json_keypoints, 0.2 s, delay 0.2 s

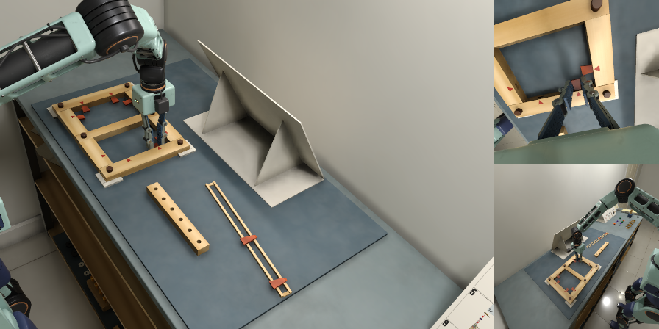R 540 111 37, 0 -2 -100, 100 2 0, 20. Base. Camera 11 -841 974, 50 54 -68, 79 -61 10
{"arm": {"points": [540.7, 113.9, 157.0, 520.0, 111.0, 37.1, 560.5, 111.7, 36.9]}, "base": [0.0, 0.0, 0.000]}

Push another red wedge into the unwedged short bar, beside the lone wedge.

{"arm": {"points": [540.7, 121.4, 156.1, 521.4, 109.9, 36.6, 560.0, 110.6, 36.5]}}
